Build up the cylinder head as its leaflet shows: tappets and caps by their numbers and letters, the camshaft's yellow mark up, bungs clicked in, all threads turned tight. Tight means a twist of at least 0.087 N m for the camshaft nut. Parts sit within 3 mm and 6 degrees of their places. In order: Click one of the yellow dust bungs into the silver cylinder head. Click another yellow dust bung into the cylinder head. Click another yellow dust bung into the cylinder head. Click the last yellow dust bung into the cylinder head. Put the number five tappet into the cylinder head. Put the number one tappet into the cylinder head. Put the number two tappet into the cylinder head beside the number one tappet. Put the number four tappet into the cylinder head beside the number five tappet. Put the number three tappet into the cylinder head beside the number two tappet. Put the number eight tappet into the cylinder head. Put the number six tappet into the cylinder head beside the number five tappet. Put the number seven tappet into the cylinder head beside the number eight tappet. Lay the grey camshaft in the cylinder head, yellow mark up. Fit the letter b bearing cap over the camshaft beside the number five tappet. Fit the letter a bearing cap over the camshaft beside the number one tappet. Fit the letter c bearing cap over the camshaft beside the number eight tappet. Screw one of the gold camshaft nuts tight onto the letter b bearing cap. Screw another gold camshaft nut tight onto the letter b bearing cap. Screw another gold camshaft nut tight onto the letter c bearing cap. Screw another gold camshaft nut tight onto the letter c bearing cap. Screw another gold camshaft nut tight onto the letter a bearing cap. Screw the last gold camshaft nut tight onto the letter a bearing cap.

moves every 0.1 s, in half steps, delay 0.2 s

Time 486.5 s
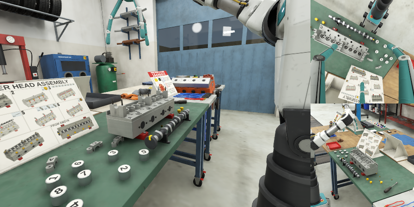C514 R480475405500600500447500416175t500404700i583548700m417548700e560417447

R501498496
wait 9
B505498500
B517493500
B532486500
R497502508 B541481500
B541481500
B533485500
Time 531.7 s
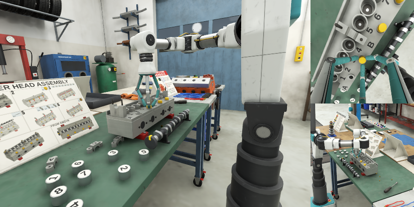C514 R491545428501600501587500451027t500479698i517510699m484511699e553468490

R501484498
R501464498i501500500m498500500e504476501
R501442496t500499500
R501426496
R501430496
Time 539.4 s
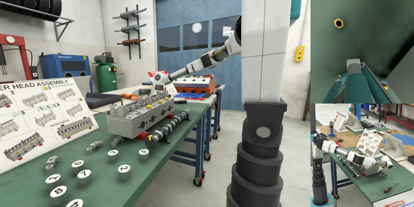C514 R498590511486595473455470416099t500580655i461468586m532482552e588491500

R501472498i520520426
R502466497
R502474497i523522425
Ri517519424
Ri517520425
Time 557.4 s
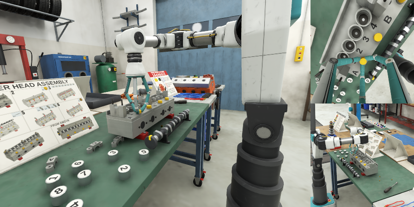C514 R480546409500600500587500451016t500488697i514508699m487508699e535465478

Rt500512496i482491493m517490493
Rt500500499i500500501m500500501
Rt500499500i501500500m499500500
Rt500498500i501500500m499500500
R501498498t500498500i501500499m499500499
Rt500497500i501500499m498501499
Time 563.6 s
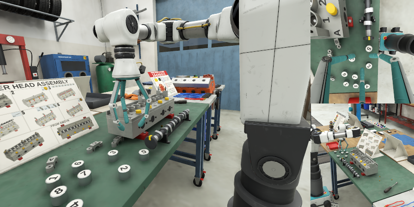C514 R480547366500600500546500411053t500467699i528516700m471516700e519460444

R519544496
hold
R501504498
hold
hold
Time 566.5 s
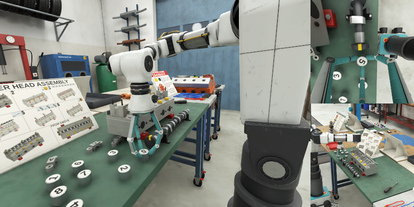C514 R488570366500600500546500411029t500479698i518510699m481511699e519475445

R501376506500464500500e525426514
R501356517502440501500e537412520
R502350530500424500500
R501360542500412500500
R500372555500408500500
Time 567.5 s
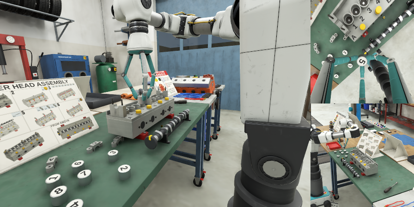C514 R488523382500600500599500483029t500479698i518510699m481511699e537453454

R500454598502404501500
R501464601502404501500
R501472604503406499500
R502480606503404499500
R501486608503404499500
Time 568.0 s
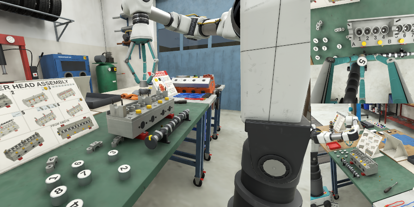C514 R488513403500600499586501551029t500479698i518510699m481511699e553453460

R500492610500404500500
R500496613500406500500
R502506618502406501500
R503516619502404501500e552518508
R502538621502404501500
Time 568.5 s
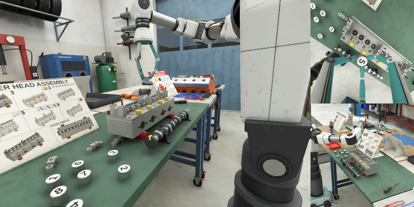C514 R488511428500600499533501594029t500479698i518510699m481511699e566459464

R502560618502406501500
R500590598502414501500
R502606570502426501500
R502600537503446499500
R502576516502468501500
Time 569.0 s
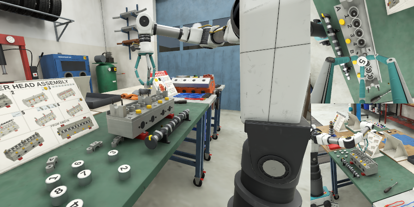C514 R489523453500600499467501594029t500479698i518510699m481511699e575464465

R501542503502484501500
hold
R501502496
hold
hold
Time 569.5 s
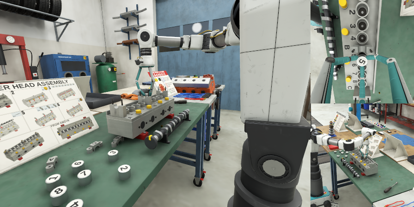C514 R489536456500600499448501586029t500479698i518510699m481511699e577470465

hold
hold
Rt500514496i479489492m519487493
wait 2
R499508497
R501518496
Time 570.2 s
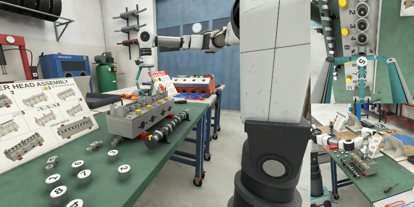C514 R489536456500600499449501586029t500479698i517510699m481510699e577470465

R501528496
R501528496
hold
hold
Ri481487492m521489493
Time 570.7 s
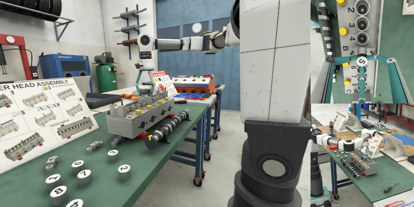C514 R489541456500600499449501586029t500479698i517511699m481510699e577472465

hold
hold
R501498496t500507499i490493497m511494497
Rt500499500i500501500m500499500
Ri501501500m499500500
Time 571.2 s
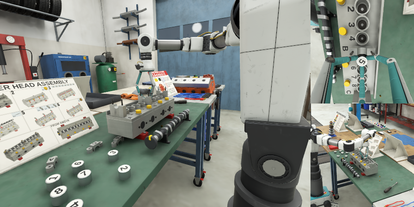C514 R489541456500600499449501586029t500479698i517510699m481510699e577472465

Rt500499500i502501500m499501500
R499498497t500498500i502500500m499501500
Rt500497500i503501500m498501500
hold
Rt500500499i504500500
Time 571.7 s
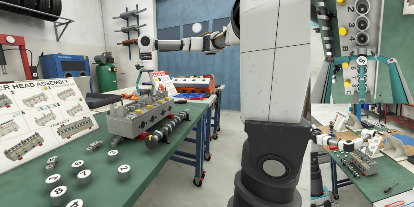C514 R489542456500600499449500586034t500476698i518513699m478512699e577472465

R502484497t500501500i503500500
R502460497m500500499e500482500
R498424492i503499500
R495390485t500499500i503501500m500501500
R480384458500502500500t500498501
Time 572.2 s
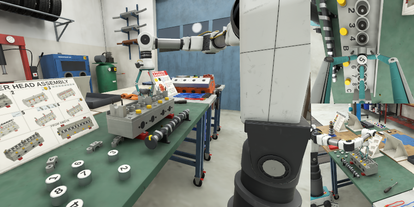C514 R489538456500600499449501586038t500475698i521513699m477512699e577471465

R459406416500504500500m499501501
R441442378501506498500t500498501
R429472356501506498500m500501500e400478485
R428490350501506498500
R429502349500506500500i500500501
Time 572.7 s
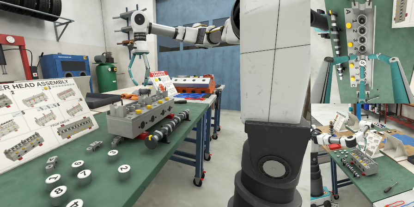C514 R482520442500600500451500587042t500473699i524514699m476513700e568464465

R429510349500508500500
R429516349499508502500
R428518350499510502500
R429522349499510502500e381498437
R428524350499510502500
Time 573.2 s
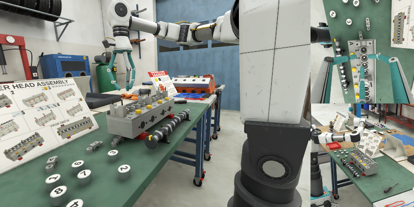C514 R466521410501600500455500590043t500472700i524514700m476514699e542461458

R428526350499508502500
R430530351499508502500
R432534353501508503500
R433540354502510501500
R432548355501508503500
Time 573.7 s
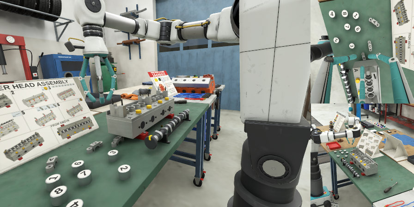C514 R450527379501600500462500592043t500472700i524514700m476514699e516461442

R433558361499508502500
R437570366499508502500
R445586380
R453604400501506503500
R468606432
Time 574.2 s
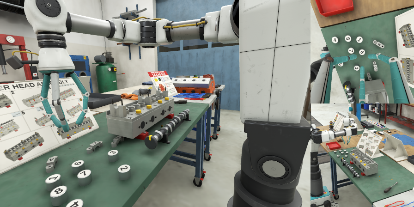C514 R435539349501600500468500595043t500472700i524514700m476514699e495467417

R484592463
R494562484
R501532496
hold
hold
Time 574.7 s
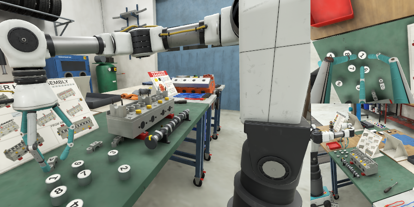C514 R430558338500600501470499595043t500472700i524514700m476514699e489477403

R501498498
hold
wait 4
R499520497t500495500i504502500m495502500
R498544496
R498560496498500499500m496502500
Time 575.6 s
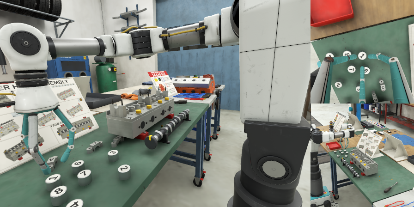C514 R430559338500600500470500595043t500472700i524514700m476514699e489478404

R499558494
R501538496
R502518497
R501504498
hold
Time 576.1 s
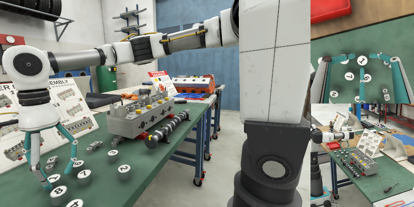C514 R429570337501600500470501595052t500467700i528516700m471516699e489484402

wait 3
Rt500506500i494497500m505497500
R501500498t500511500i489494500m510495500
Rt500511500m510494500
Rt500505500m504498500
Ri498498499m501499500
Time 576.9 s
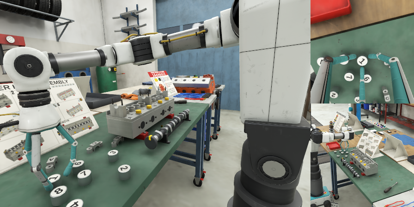C514 R429570337500600500470500595041t500473700i523513700m476514699e489484402

Rt500507497i490494496m509495497
Rt500514495i482490493m517490494
R501496498t500512497i485491495m515492495
R501476498t500511497i485491495
R501452498502502501500i485490495m515491495
R504414505502512501500m516491495
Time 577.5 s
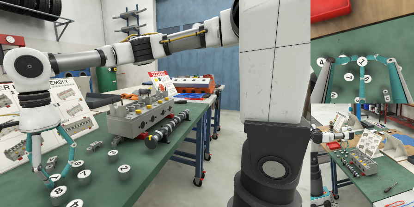C514 R429571337500600500470500595030t500479699i518511699m481511699e489485402

R510386514500524500500t500511497i484490494m516490494
R517368533500540500500
R525366552500552500500t500513496i481489493m518489493
R536374573500562500500t500515495i479488492m520488492
R544386591498570499500
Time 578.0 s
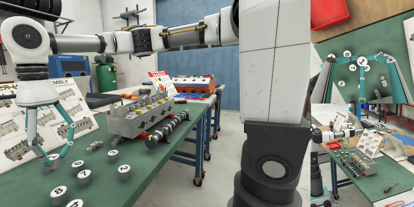C514 R430553340500600500481500598029t500479699i518511699m481511699e490475406

R551400605499578497500
R554412612499582497500m521488492
R556424615501584498500
R557434618501584498500
R559444622501586498500
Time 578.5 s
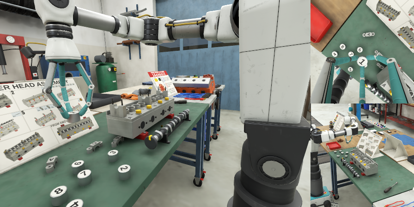C514 R439529359499600499533501594029t500480698i517511699m481511699e500463425

R559450625501586498500
R562462629501584498500e601482583
R563474630501580498500e606484576
R562502629501576498500
R559530622501570498500
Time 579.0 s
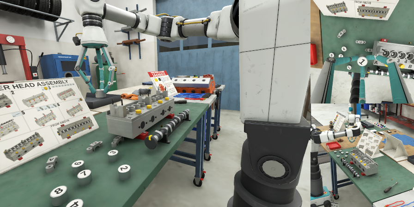C514 R452518386499600500583501556029t500480698i518511699m481511699e519457444

R547572596501560498500
R531594566500550500500
R517592533500534500500
R507570512500520500500
R503540499
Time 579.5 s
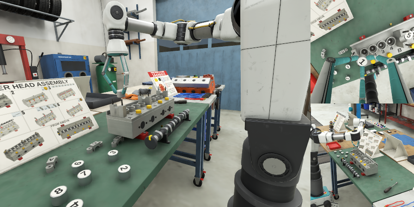C514 R463526410499600500600501510029t500480698i518511699m481511699e539461456

hold
hold
hold
hold
hold
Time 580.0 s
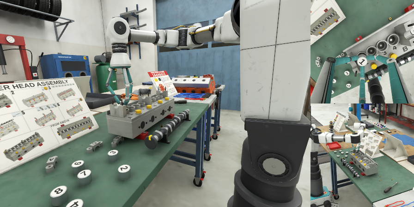C514 R464536412499600500600501501029t500480698i518511699m481511699e541466457

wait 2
R498510499
R497522498
R497532498
R498530496
R501520496
Rt500512497
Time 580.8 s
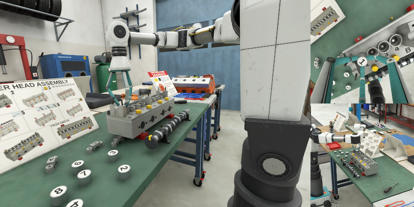C514 R464540412499600500600501501029t500480698i517511699m481512699e541467457

hold
hold
hold
hold
hold
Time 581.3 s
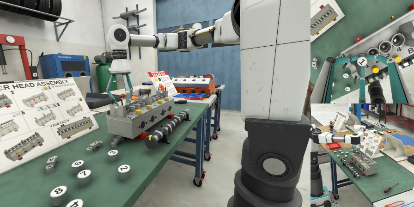C514 R464542412499600500600501501029t500480698i517511699m481511699e540469457

R498496499
hold
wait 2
Rt500507498i489494496m511493496
Rt500499500i500500501m500500501
Ri501500500m499500500
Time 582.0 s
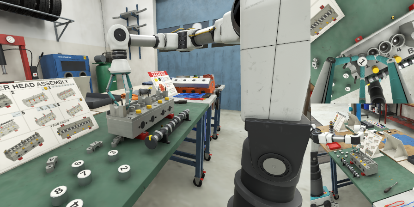C514 R464542412499600500600501501029t500480698i518511699m481512699e540469457

Rt500498500i501500500m499501500
Rt500498500i502500499m499500499
Rt500497500i502501500m498501500
Ri503502500m497501500
Rm497501500
Ri501501500
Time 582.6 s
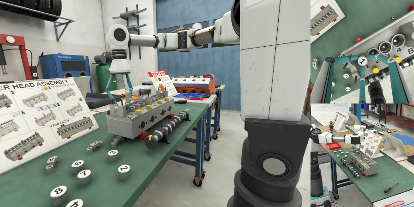C514 R463542412499600500600501501036t500477699i520512699m478513699e540469457

hold
R501484496
R501460496
R504426483500502500500
R508398462t500499500i501500500m501500500
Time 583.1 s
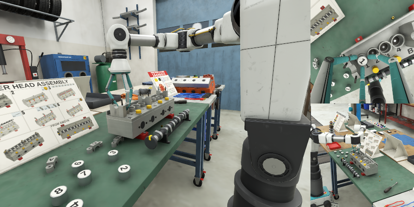C514 R463541412499600500600501501040t500475699i522514700m476515699e540468457

R513402425501502498500t500498501i502500500
R519436386501502498500t500498501
R525486356501502498500t500498501m500499501e438486467
R528528344501504498500t500499500m499500500e430502461
R528554344e424512455
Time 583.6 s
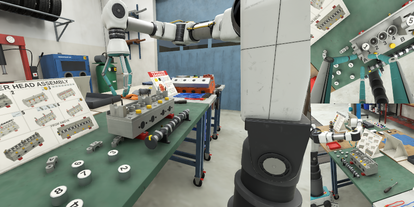C514 R466525399499600500600501500042t500473700i524514700m477514699e536461455

R526568347500504500500e418528446
R527576353498504499500e416538438
R526582354498504499500e414544430
R525590363
R524596372500502500500
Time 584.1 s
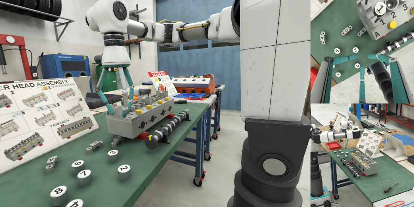C514 R471537367500600501600500497043t500472699i524514700m476514699e518463444

R520594401
R513580439
R506558473
R503530492
hold
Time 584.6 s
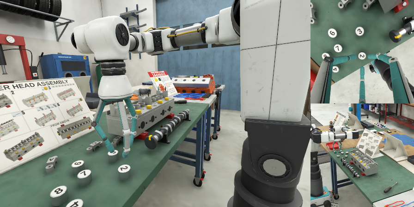C514 R475556345501600501600500496043t500472699i524514700m476514699e503474428

R501500498
hold
hold
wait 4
R501522498t500495500i504503500m496502500
R503544499499500502500
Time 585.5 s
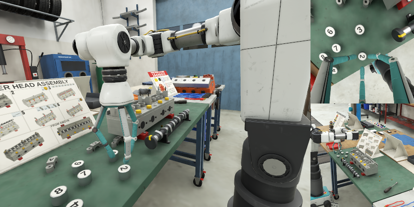C514 R475559345500600501600500496043t500472699i524514700m476514699e503476428

R504562498
R501560498
R501540498500500500500
hold
R499504497
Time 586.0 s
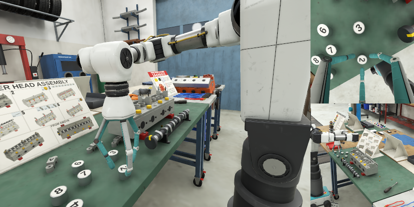C514 R475569345500600500600500496052t500467699i528517700m472516699e503481428

hold
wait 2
Rt500503500i497498500m502499500
R501500498t500508500i492495500m507496500
Rt500512500i489494500m510494500
Rt500501500i498499500m501499500
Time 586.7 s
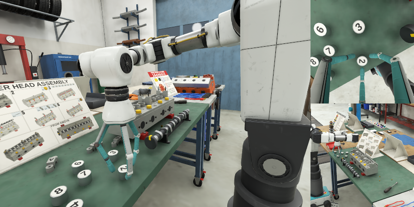C514 R475570345500600500600500496052t500468699i528516700m472516699e503483428

Rt500506498i492495497m507496498
Rt500512496i485491494m515492495
Rt500519495i478487492m522487493
hold
hold
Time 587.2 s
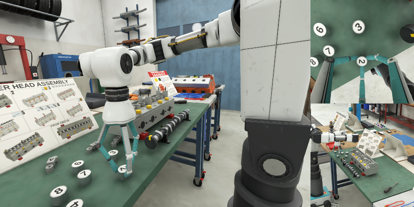C514 R475571345500600500600500496031t500478698i518511698m481511698e503483428

R499476497
R500450500
R500414512m520488493
R500388529
R497376555500502500500
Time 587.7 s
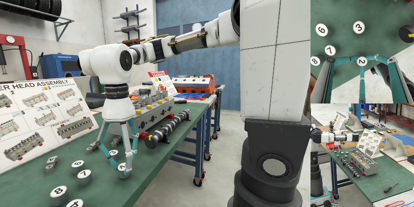C514 R475568345500600500600500496029t500479698i517511698m481511699e503481428

R494376579
R492388600e571434570
R492396614
R491406623501502498500
R491412628
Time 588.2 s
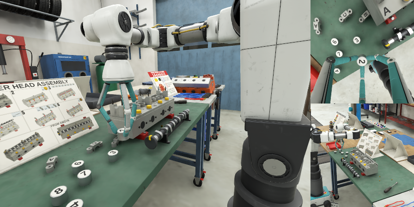C514 R474543358499600500600501495029t500479698i517511698m481511699e512468438

R488420631
R489426634500502500500
R490436637
R489448641
R490474644503502499500
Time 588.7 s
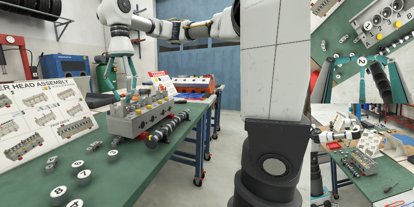C514 R472525386500600499600500494029t500479698i517511698m481511699e531459452

R488506638
R492550612
R495584578e537538517
R498590539e526536512
R499572516
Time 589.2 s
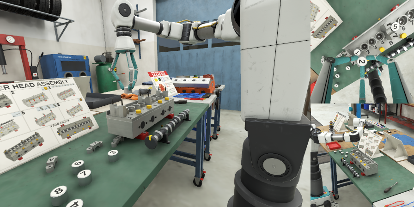C514 R470522416500600499600500492029t500479698i517511698m481511699e546461459

R501542503
hold
hold
R501498496
hold
